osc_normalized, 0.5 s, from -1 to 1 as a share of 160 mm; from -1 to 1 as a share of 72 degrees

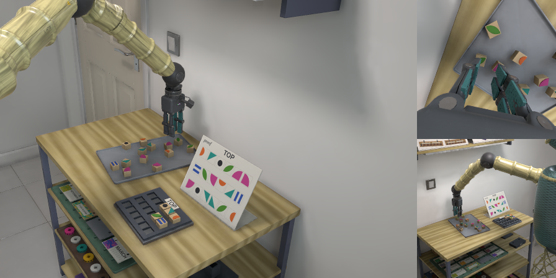R 906 -302 77, 0 0 -100, -96 28 0, 34. Base. Camera -412 -933 825, 83 30 -47, 36 -93 4

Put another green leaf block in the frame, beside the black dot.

[0.105, 0.006, -0.073, -0.002, 0.000, 0.011, 0.39, 0.000, 0.000, 0.000]
